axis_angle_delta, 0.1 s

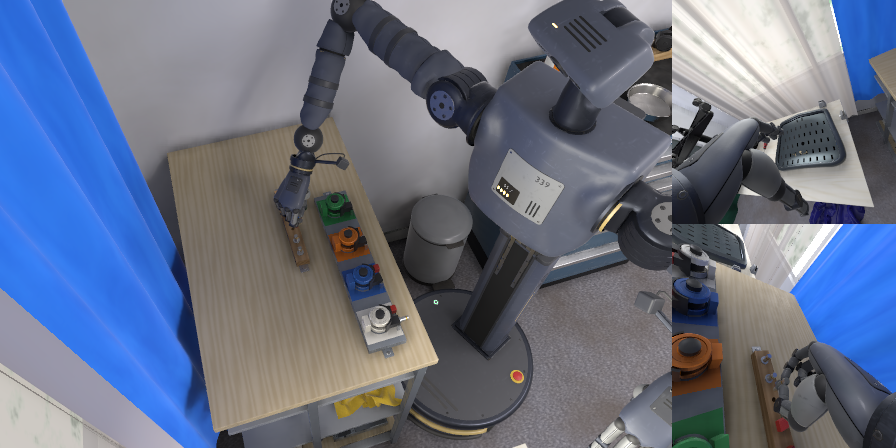R 360 -429 82, 5 3 -100, 90 43 6, 0, tips 17 35 106, 20 56 108, 7 43 67, -10 40 59, -21 40 54. L 379 360 407, 0 0 -100, -100 0 0, 96, tips 15 12 123, 21 -106 124, 4 -106 125, -13 -107 122, -28 -104 102. Base. Camera 809 235 1199, -38 -43 -82, -75 66 0

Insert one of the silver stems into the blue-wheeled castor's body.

right position: -0.5 1.7 0.9; rotation: -0.69 -0.63 0.36 9.7; gripper: 0.0; thumb: 0.1 0.5 -0.2; index: 0.1 -0.7 -0.4; middle: 0.0 0.0 -0.2; ring: 0.0 0.1 -0.2; little: 0.0 0.1 -0.1
left position: 0.0 0.0 0.0
base: 0.0 0.0 0.0
